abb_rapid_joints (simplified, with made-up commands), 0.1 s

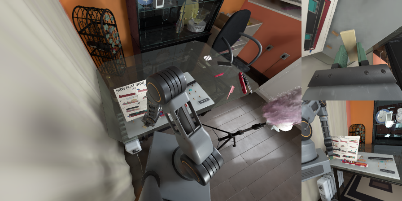R joints -48 44 134 -27 -13 -94, 274 265 65, 9 25 -96, -18 -95 -26, 27. Torso joints 565. Base. Head 12 58. Camera 7 181 828, 52 11 -85, 21 -98 0
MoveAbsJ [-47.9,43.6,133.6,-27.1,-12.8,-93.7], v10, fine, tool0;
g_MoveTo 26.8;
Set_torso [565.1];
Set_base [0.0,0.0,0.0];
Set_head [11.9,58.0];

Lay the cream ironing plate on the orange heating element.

MoveAbsJ [-42.8,39.4,136.2,-12.7,-7.9,-108.0], v600, fine, tool0;
g_MoveTo 0.0;
Set_base [-0.2,0.0,0.0];
